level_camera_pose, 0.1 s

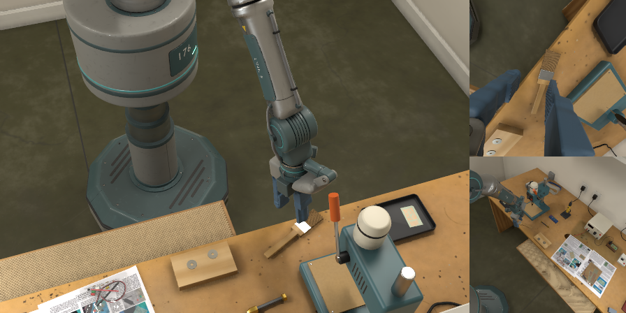R 164 1073 668, 16 97 -18, 66 -24 -71, 48. Camera 1132, 1 79 61, 100 -2 0
R541768417516597482566476429048

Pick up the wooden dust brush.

R542769415515598483566478428045
